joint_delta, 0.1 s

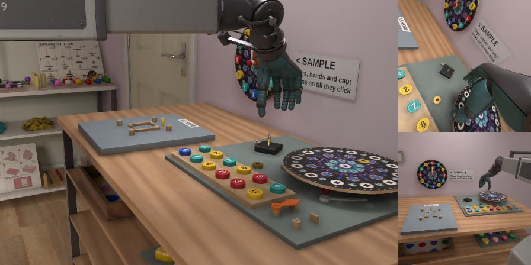R joints 13 90 172 22 -61 -39, 780 -97 156, -2 -1 -100, 94 34 -2, 73, tips 15 3 122, 21 92 122, 4 92 123, -12 92 120, -28 92 103. Torso joints 705. Base. Camera 137 -738 350, 55 79 -27, 82 -57 2

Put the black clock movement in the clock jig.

R460482536502526508501t500500500i500500500m500500500r500500500l500500500 B500500500
